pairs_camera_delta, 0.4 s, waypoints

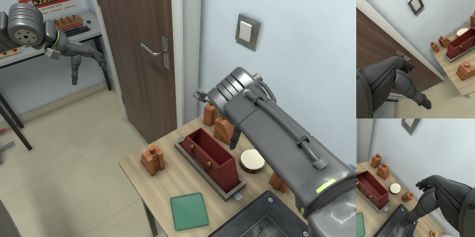R 154 34 551, 3 70 71, 71 -52 48, 81, tips 13 -10 103, 18 89 104, 3 90 105, -11 90 102, -24 88 86. L -256 -129 706, 3 70 71, -71 52 -48, 81, tips 13 10 103, 18 -89 104, 3 -90 105, -11 -90 102, -24 -88 86. Base. Camera 1550, -3 -70 -71

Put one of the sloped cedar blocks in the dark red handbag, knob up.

R: position x=+0 y=+0 z=-1 rotation rx=+0.1 ry=+0.0 rz=+0.0 | L: position x=+0 y=+0 z=-1 rotation rx=+0.1 ry=+0.0 rz=+0.0 | base forward=+55 left=-55 turn_left=+11.2
